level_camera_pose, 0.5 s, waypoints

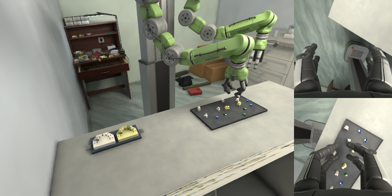R 415 419 740, 18 96 23, 77 1 -64, 18, tips 18 -17 147, 18 17 147, -18 17 147, -18 -17 147. L 662 383 1010, 0 100 0, -66 0 -75, 126, tips 18 74 147, 18 -74 147, -18 -74 147, -18 74 147. Base. Camera 504, -4 50 86, 100 7 0
R604605435518596523577501436018t500500500i500500500m500500500r500500500 L665596502500600500434500425126t500500500i500500500m500500500r500500500 B500500500

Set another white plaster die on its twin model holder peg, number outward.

R615610439520596520571500429018 L666596502
